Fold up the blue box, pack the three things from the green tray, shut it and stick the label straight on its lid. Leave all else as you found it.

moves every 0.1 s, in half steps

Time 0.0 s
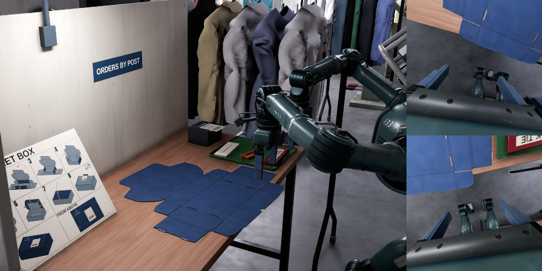C519 R581630627500600501544499590110e636572678 L545629557500600500543501590110e569585487

hold
R500496500 L500496500
R500486500e500486500 L500486500e500486500
R500474500e500472500 L500474500e500472500
R500460500e500460500 L500460500e500460500
R500452500e500456500 L500452500e500456500
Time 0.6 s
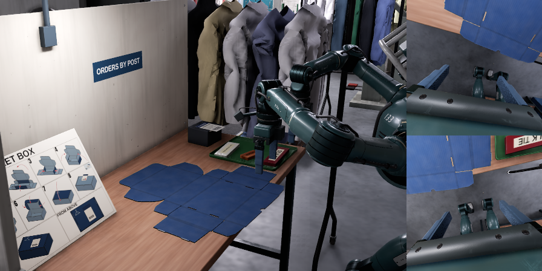C519 R581625627500600501544499590110e636567678 L545624557500600499543501590110e569580487

R500444500e502452498 L500444500e500452502
R500450500e502454498 L500450500e500456502
R500460500e500460500 L500460500e500460500
R500462500e498460500 L500462500e500460500
R500460500e500458500 L500458500e500458500
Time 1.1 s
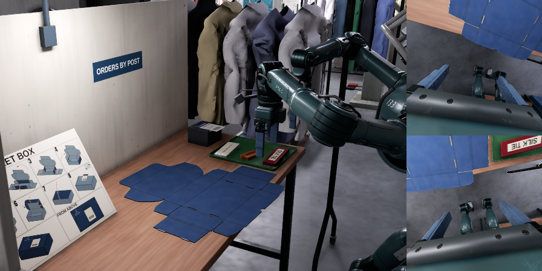C519 R581613627500600501544499590110e636556678 L545611557500600500543500590110e569568487

R500460500e500458500 L500460500e500458500
R500460500e498460500 L500460500e500458500
R500458500e500458500 L500458500e500458500
R500458500e500458500 L500458500e500458500
R500458500e500458500 L500458500e500458500
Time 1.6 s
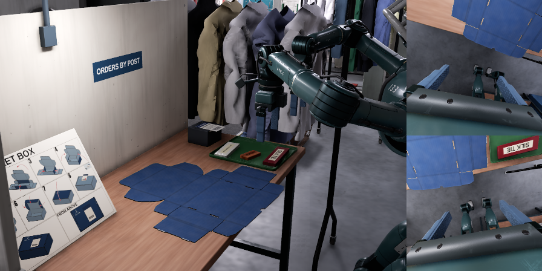C519 R581602627500600501544499590110e636545678 L545600557500600500543500590110e569557487

R500460500e500460500 L500460500e500458500
R500460500e500460500 L500460500e500460500
R500464500e498462500 L500466500e500462500
R500474500e498464502 L500474500e500466498
R500488500 L500488500
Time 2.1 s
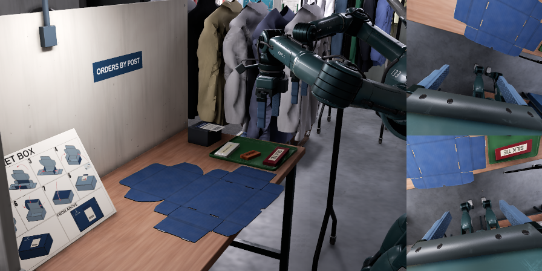C519 R581592627500600501544499590110e636534678 L545591557500600499543501590110e569547487

hold
hold
hold
hold
hold
R500500498
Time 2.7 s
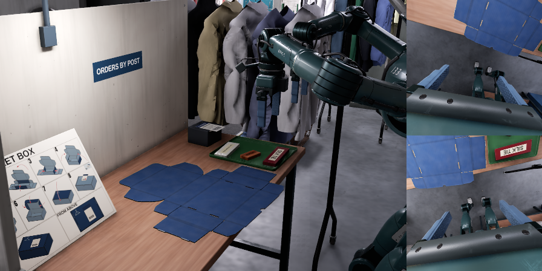C519 R581592627500600501544499590110e636534678 L545591557500600500543500590110e569546487

R499502490494502501500
R498506480488506499500
R499510468482510498500
R497514454476514498500
R498512442468520497500e493522507
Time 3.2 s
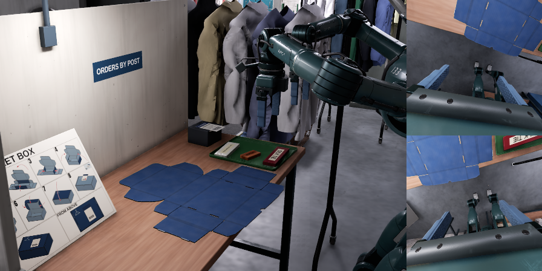C519 R581594620500599488550510586110e634537679 L545591557500600500543500590110e569546487

R497510432461524494500e493526509
R496506422455528490500e491532511
R493500414448534487500e489542513
R489488409442540482500e489548513
R485478409437546476500e491550513
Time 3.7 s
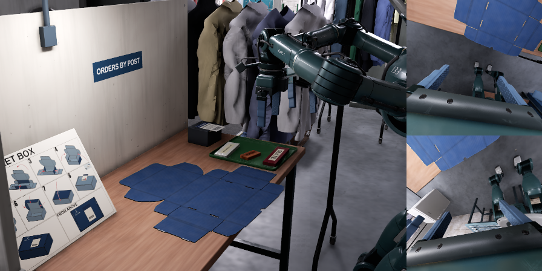C519 R579595600501586449573535559110e632546681 L545591557500600500543500590110e569546487

R479466412433552471500
R470454421430556463500
R459444434425558455500
R447440451422562445500
R435442474419564438500
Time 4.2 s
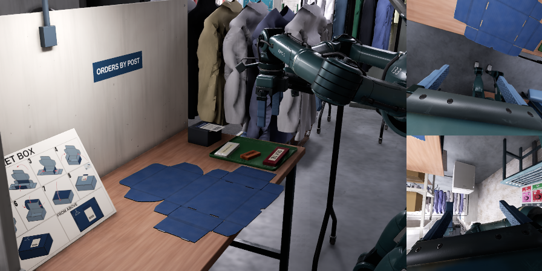C519 R570583581487541410598519494110e630562684 L545591557500600500543500590110e569546487

R422446500419566430500
R410460525416566424500
R404480548414566420500
R403508572413566414500
R407536594413566410500
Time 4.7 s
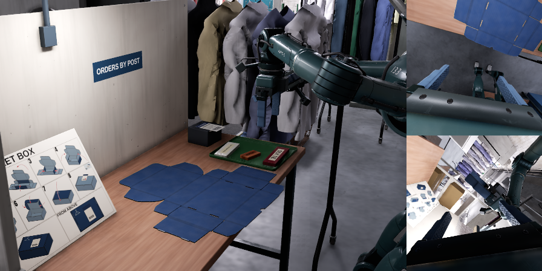C519 R547575588443496418564434459110e633581686 L545591557500600500543500590110e569546487

R416570609412568408500
R433606615412568408500
R455636617414568408500e534578495
R483662614418570408500e535570492
R515676605423570409500e537566492
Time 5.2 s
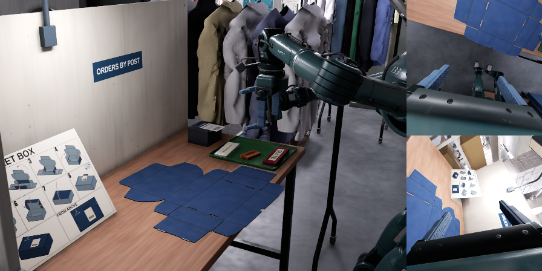C519 R532604618408516465477404518110e641600685 L545591557500600500543500590110e569546487

R543682590427570413500e539562490
R560666582429574417500e533548491
R562626580432578424500e523528494
R554582577437580436500e512510501
R549548569444578447500e504500504
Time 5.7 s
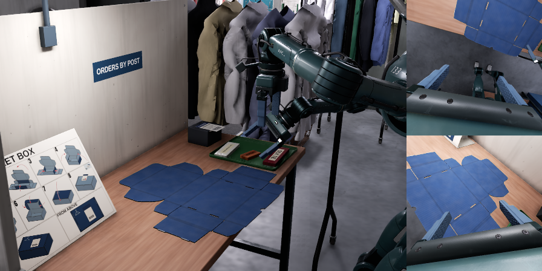C519 R545640640425566495465467588110e648610684 L545591557500600500543500590110e569546487

R550534559451574453500e500496504
R553524547455570456500e500494504
R554518537462566460500e498494504
R553514529468560463500e500496502
R551510523472554465500e500498502
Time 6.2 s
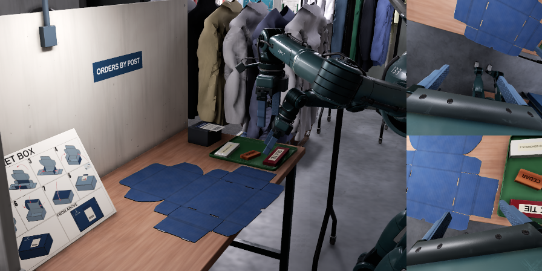C519 R559647651456590501520509598110e649609685 L545591557500600500543500590110e569546487

R548504517477548468500e500496502
R544500514481542472500e502498504
R539498510485536475500e500496502
R533498509488530479500
R527498505490524483500
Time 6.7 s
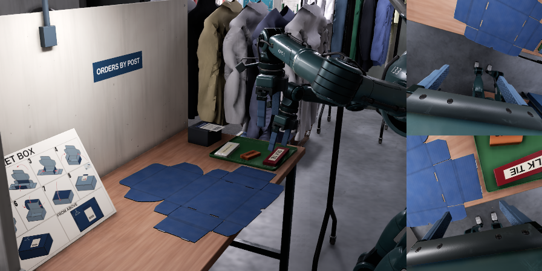C519 R569647655479598497557515581110e649609685 L545591557500600500543500590110e569546487

R520498504493516487500
R512498501497510492500
R506498501
R502500500500502498500
hold
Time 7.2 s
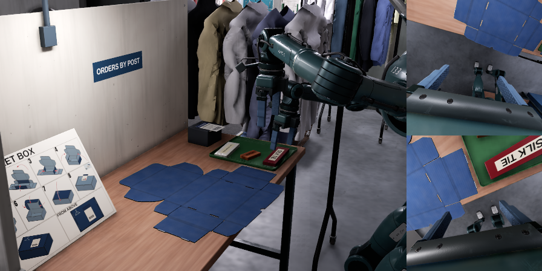C519 R573647655485599495565514575110e649609685 L545591557500600500543500590110e569546487

hold
hold
B503500501
B513499506
B528499512
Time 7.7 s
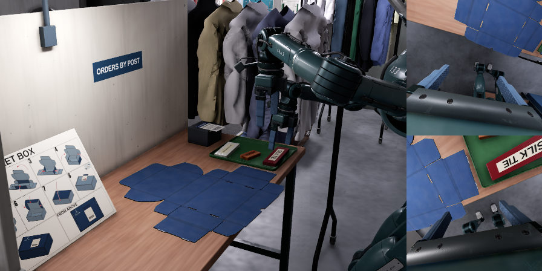C519 R569647655485599495564514576110e647609686 L543590557500600500542500591110e568546487

B543499519
B554499523
B560498526
B561498527
B557498526
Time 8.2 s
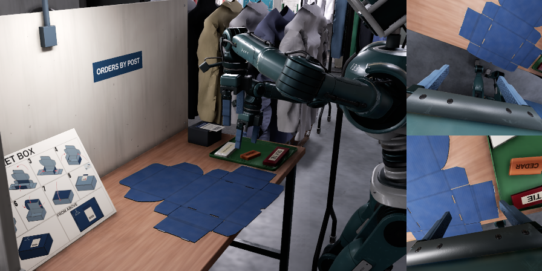C519 R536647660486599493557514581110e613609696 L518591559500600499534500594110e551546491

B548499522
B535499516
B520500509
hold
hold
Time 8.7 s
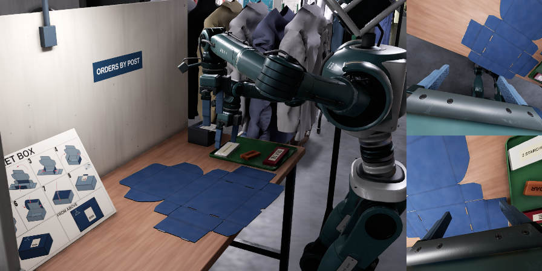C519 R521647660486599493554514583110e592609700 L507591559500600499530500595110e541546493

hold
hold
hold
hold
hold
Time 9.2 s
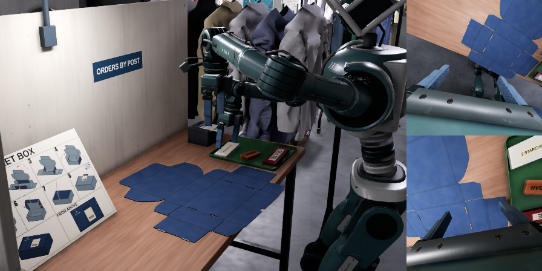C519 R521647660486599493554514583110e593609700 L508591558500600500531500595110e541546493

R500522500500500500460 L477534514504504500460
R500544502500500500460 L453570531506510499460
R498556502500500500460 L439590538506512499460
R498550500500500500460 L439588538508512501460
R500532500500500500460 L443586536508510503460e471530533
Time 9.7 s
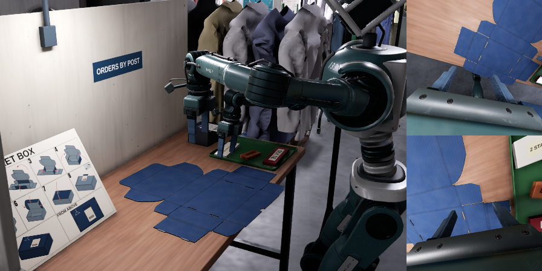C519 R521658660486599493554513583078e595612699 L495609566500600505538495592075e535552499

R500510500500500500460 L445588536508510503460e472530537
R500500500500500500463 L445592536508510501465e472532541
R500500500 L447594533508510501500
L451594531506510501500
L453596531506510501500
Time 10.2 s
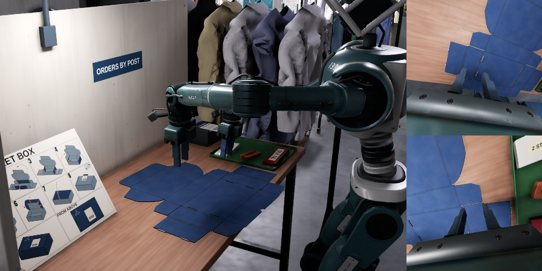C519 R521658660486599493554513583036e595613699 L482633574501599510547491588036e528562509

L453596531506510501500
L455598531508508501500
L455596531508508501500e486558558
L457590528506508503500e488556561
L472558519e494532543
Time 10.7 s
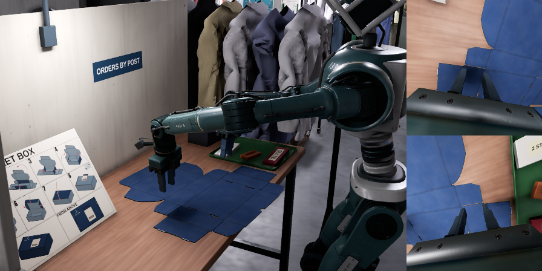C519 R521658660486599493554513583036e595613699 L471657581501599515554486583036e523576524

L489522507502502502500e498514516
hold
L500500500
R498504502 L498504500
R497532508 L492536499
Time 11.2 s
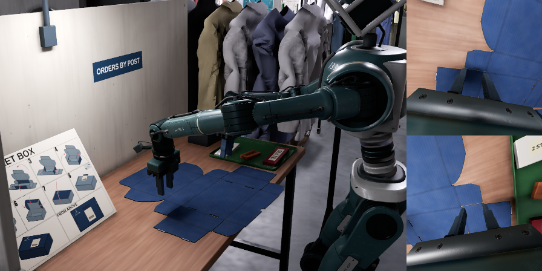C519 R521659661486599493554513583036e595613699 L470659581501599516554486583036e523578526

R497562514500500502500 L486568497
R495574515 L486584497
R495568513 L488576499500500502500
R494552505 L494558503
R498538500 L498540502
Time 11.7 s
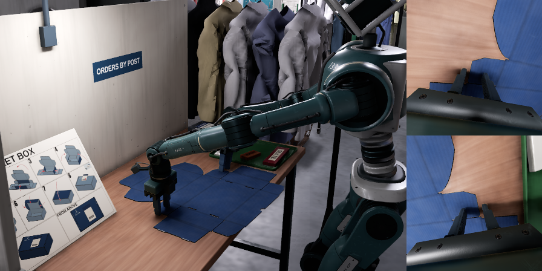C519 R520675663486599493554514583036e597618696 L468677581500599516554486583035e524590534

R498520498 L500520502
hold
hold
R495508494 L505512506
R493506489 L507508511
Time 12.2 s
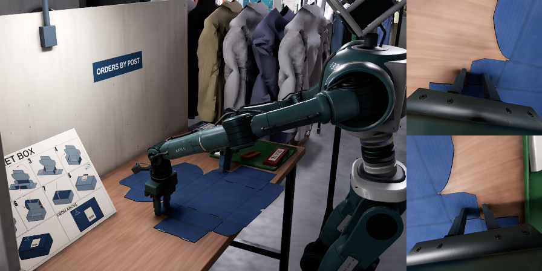C519 R520676663486599494554512583037e597618695 L468677581499599515554488583036e524591535

R488504483 L512504517
R486498479 L514498521e498490500
R490486485 L510486515
R495470490 L507470511
R490454485 L512454515
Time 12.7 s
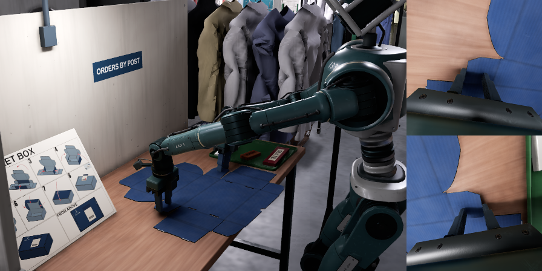C519 R518672661486599494554512583037e595617694 L469673583499599515554488583037e524588534

R486446479 L516448522
R481442468 L521446532
R474444458e467482487 L528450541
R467454449e457482476 L535458551
R465466449498502502500 L535464551502500498500
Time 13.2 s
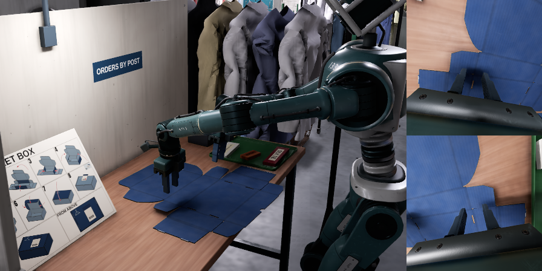C519 R512659652486599493554514583036e588613692 L475661592500599516554487583036e522580532

R462480439492502505500 L540478558507500493500e499486512
R460494438487500509500 L542492562513500491500e499500514
R460512440481500512500 L540512560519500486500e502520516
R464528443479500514500 L536528557523500486500
R471548455481500512500 L528546543519500488500
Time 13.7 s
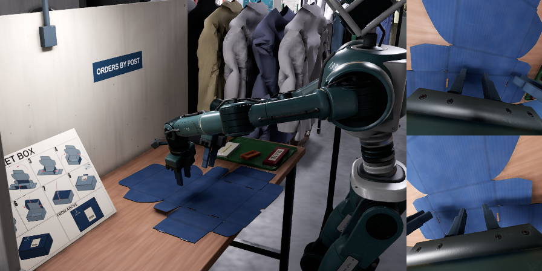C519 R503661637477595480552530580036e582615683 L485663608509595530552470580036e522583535

R479558468487500509500 L519556530511500493500
R490556483 L510554517
R497542494 L505544508502500500500
R500524500 L502524502
R502502504502500500500 L498502496
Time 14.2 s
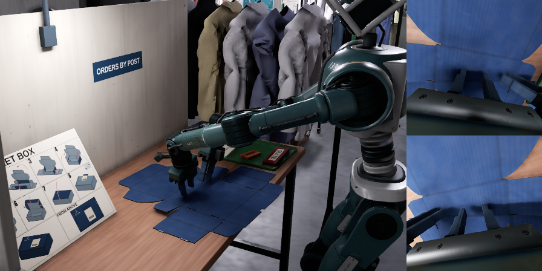C519 R501672634474594476551534579036e583619678 L487673611511594533551466579036e524591540

R514466523510500495500 L483466476491500507500
R529438545519500488500 L469440453481500512500e486440477
R541446564526500483500 L460450438474500517500
R549476567528500479500 L461478428470500519500
R562496538522500482500e511490527 L493498428475500513500
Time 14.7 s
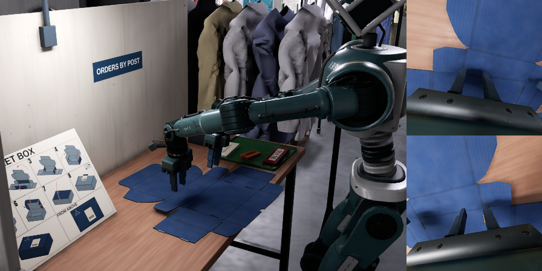C519 R510663646486599494554512583036e583614685 L479664597499599514554488583036e522581535

R578502498511498485500e520504524 L531502429482500504500
R594502473501498490500 L561502424489500495500
R603502468495500490500 L570502419495502490500e514478416
R608502471491500493500 L572502412499502490500e519480412
R610502473489500493500 L569502411499500488500
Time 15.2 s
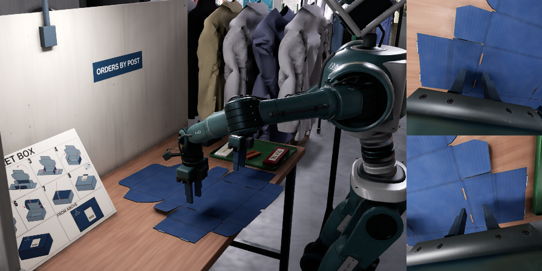C519 R535663640494600493554509584036e593619692 L495664576504600508555491583036e525575516

R610504475489500495500 L567504409499500488500
R612504475489498495500 L565504409499502488500
R612504475489498493500 L565504409499502488500
R604502476491498493500 L562502415499502488500e543490429
R567502483 L541502446
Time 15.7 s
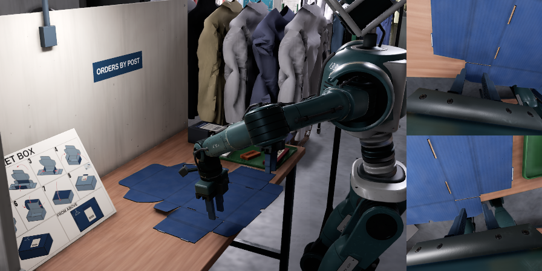C519 R563664634499599485554514583036e610623698 L512665554514599508554486583036e535573495

R525502493498500498500 L514500481
hold
hold
R504536498 L505536489
R508568497 L510568481
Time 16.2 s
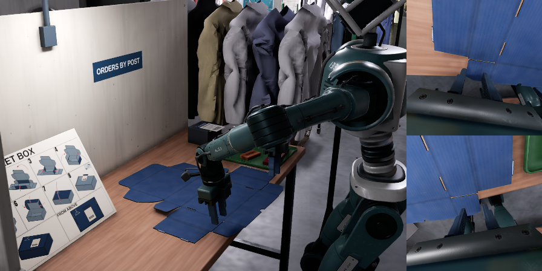C519 R565669633499599484554514583036e613624699 L513670551514599507554486583036e537574493

R508572495 L511572485
R502548496 L506546497500498500500
R500524496 L502522502
hold
R500512498498500498500
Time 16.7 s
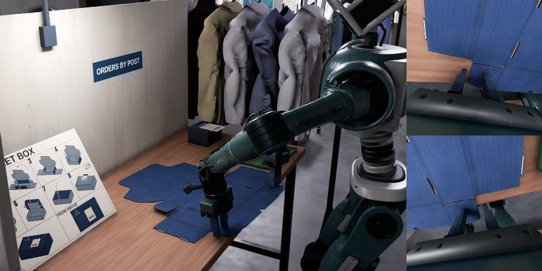C519 R565676633499599485554513583036e616626697 L514677550514599507554487583036e536578495

L502512502
hold
R498512498
R495510492 L505510506
R493506489 L509506511
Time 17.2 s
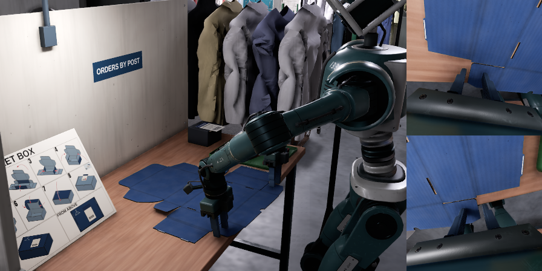C519 R565676633500599486554512583037e615627697 L514677551513599506554488584036e536578495

R488504483 L512504517
R486502479 L514502521
L512500515
R493502491
hold
hold
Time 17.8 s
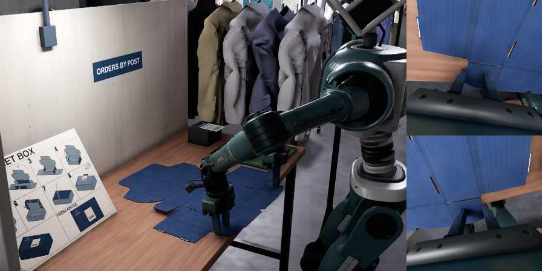C519 R564676631501599486554512583038e613627695 L515677552513599506554488583037e535578495

R493488491 L507488507
R493474489 L507474511
R488456483e478492500 L510458517e500478496
R483448476 L517450524
R477446466 L523448534
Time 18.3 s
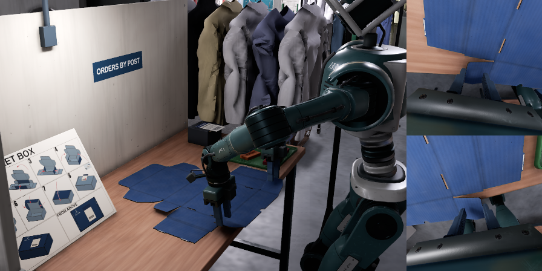C519 R563668629501599486555511583038e610626695 L516668554513599506553488584037e536574494

R472450457 L530452541
R465458447 L535462551504502496500
R458470440494498505500 L540474558
R453488432489498507500 L545490566511502491500
R453506430483500512500 L547504568517502486500
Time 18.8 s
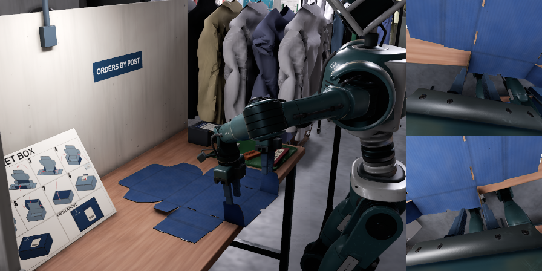C519 R554657616498598482554516583036e597626685 L525658568514599509553484583036e534571497

R455528436477500514500 L543526564522502482500e488524521
R462546445475500513500 L538544557522502482500e488530523
R472564461481500508500 L526562540517500486500
R477568468487500507500 L519566532513500489500
R488550479492500505500 L514550521
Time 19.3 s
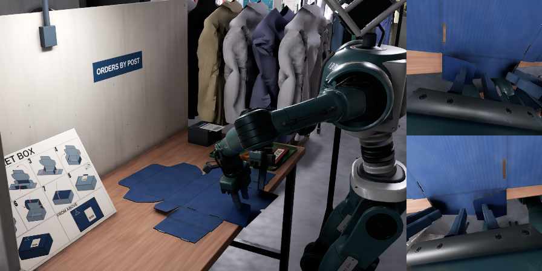C519 R546668604489594468551533579036e599631679 L532669580526594523551466579036e531579503

R497540490496500502500 L507540509
R498524498 L502524502
R502504504500500500500 L498504496
R514468523510500495500 L485468475493500507500
R529442545519500488500 L471440455481500512500
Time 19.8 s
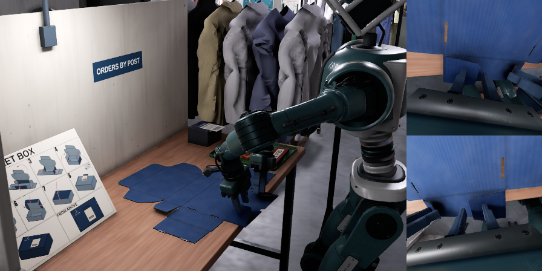C519 R548668606491595471552530580036e600632679 L531669577523595520552470580036e531580503

R539448564526500483500e477472528 L459448436474500519500e506448479
R540476574530500481500 L451478435470500519500
R507494574527500485500 L436498466478498516500
R467500572518500494500 L422504504489498513500
R437502575508500503500 L406504527499500510500
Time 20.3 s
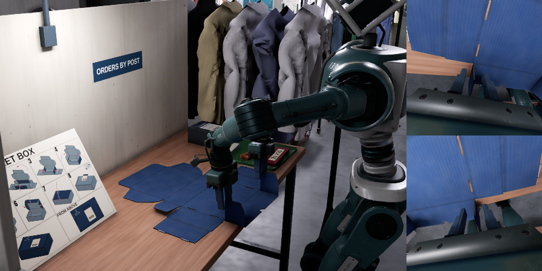C519 R549663624501600490554508584036e596625685 L515664569509600503554492584036e530573504

R430504581505502508500 L395504533505500508500e480508544
R430504587503502510500 L389504533509500507500e482512544
R431504591501500510500 L386504529511498507500e484514544
R433504591501500510500 L386506527511498507500e483522552
R431502591501502512500 L384504528511500507500e484526560
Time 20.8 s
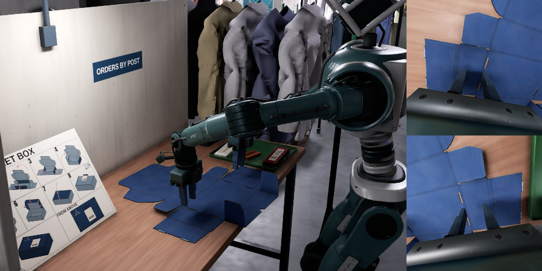C519 R530664647492599492554511583036e596619694 L486665576504599511554489584036e525576516

R433504591501502512500 L386504527511500507500e486534566
R438506587501500512500 L394504525511498507500e487532574
R461504554 L431504515e493522553
R484500520
L498502500
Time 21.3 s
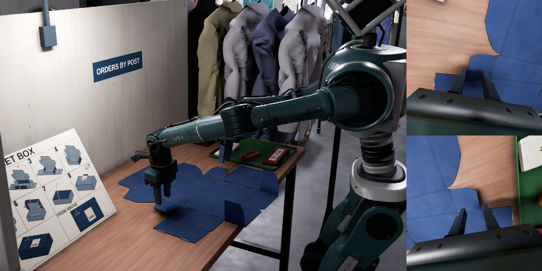C519 R520665662486599493553514583036e596615698 L468666580501599516554486583036e523583529

L500500500
hold
hold
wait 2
R502502500
hold
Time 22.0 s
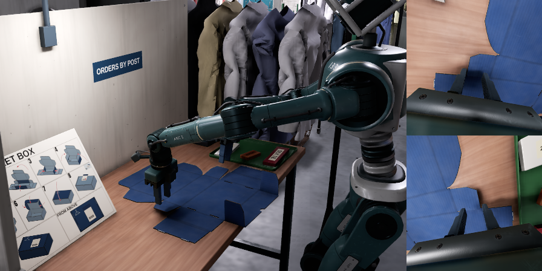C519 R520665662486599493554514583036e596615698 L468666580500599516554486583036e523582529

hold
hold
R496526502 L498526498
R495552507 L498550498
R496552502 L502552500500498500500
